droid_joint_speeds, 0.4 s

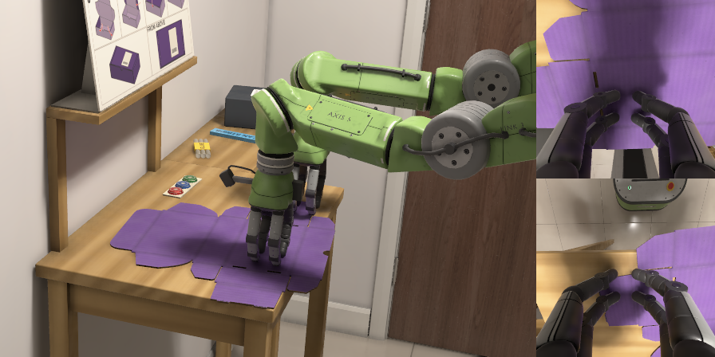R joints -4 -17 70 39 37 -112 -49, 495 -165 838, 1 0 -100, 0 100 0, 18, tips 19 -18 147, 18 16 147, -18 16 147, -18 -16 147. L joints -18 -7 61 39 37 -113 145, 504 65 838, 0 1 -100, 0 -100 -1, 16, tips 18 16 147, 18 -15 146, -18 -16 147, -18 16 147. Torso joints 760. Base. Camera 188 1383 1498, 22 -90 -36, -96 -26 6

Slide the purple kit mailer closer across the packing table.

[0.01, -0.01, 0.03, 0.00, 0.02, -0.04, 0.01, 0.82, 0.001, -0.002, -0.002, 0.000, 0.011, 0.001, 0.000, 0.009, 0.000, 0.000, -0.009, 0.000, 0.02, -0.02, 0.04, 0.01, 0.02, -0.04, 0.00, 0.83, 0.000, 0.008, -0.001, 0.000, -0.009, 0.000, 0.000, -0.008, -0.002, 0.000, 0.006, 0.001, 0.000, 0.000, 0.000, 0.000]
